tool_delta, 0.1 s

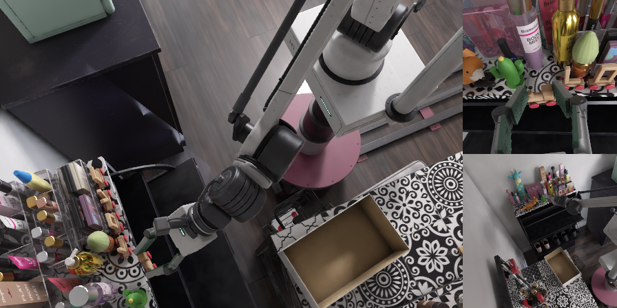R -161 852 41, -70 57 -42, -51 0 86, 38. Camera 2118, 0 96 29, 100 0 0

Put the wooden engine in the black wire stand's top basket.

R467492442528499480498
